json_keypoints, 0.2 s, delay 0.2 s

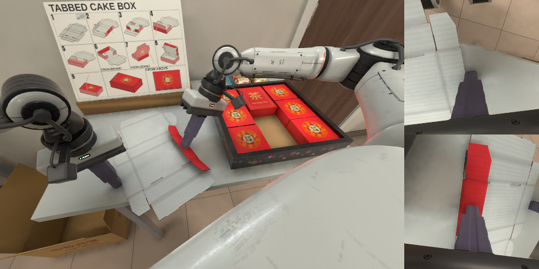R 415 -152 26, -2 51 -86, -4 86 51, 0. L 406 63 12, 0 0 -100, -4 100 0, 0. Base. Head -32 48. Camera 136 -41 396, 57 -35 -74, -53 -85 0
{"right": {"points": [417.3, -212.6, 129.5, 415.2, -160.6, 20.9, 414.4, -143.3, 31.0]}, "left": {"points": [405.3, 62.6, 132.1, 405.2, 73.0, 12.1, 406.0, 53.0, 12.0]}, "base": [0.0, 0.0, 0.000], "head": [-0.553, 0.839]}

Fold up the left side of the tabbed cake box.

{"right": {"points": [417.3, -212.4, 127.1, 414.7, -161.2, 18.1, 413.9, -143.9, 28.1]}, "left": {"points": [406.0, 55.9, 136.6, 405.8, 65.7, 16.6, 406.6, 45.8, 16.7]}, "head": [-0.551, 0.838]}
